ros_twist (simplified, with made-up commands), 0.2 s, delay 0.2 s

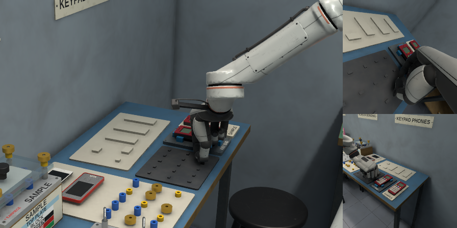R 566 5 7, 1 0 -100, 54 -84 0, 0, tips 25 52 155, 25 82 158, 9 62 105, -14 57 93, -30 56 84. Base. Camera 42 1292 705, 40 -83 -38, -89 -45 5

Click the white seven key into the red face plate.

twist: {linear: {x: 0.003, y: -0.015, z: 0.035}, angular: {x: 0.00, y: 0.00, z: 0.09}}
gripper: {position: 0.000}
thumb: {thumb_x: 0.000, thumb_y: 0.008, thumb_z: -0.008}
index: {index_x: 0.004, index_y: -0.012, index_z: -0.004}
middle: {middle_x: 0.000, middle_y: -0.005, middle_z: -0.021}
ring: {ring_x: 0.000, ring_y: 0.003, ring_z: -0.016}
little: {little_x: 0.004, little_y: 0.005, little_z: -0.021}
cmd_vel: {linear: {x: 0.000, y: 0.000}, angular: {z: 0.00}}
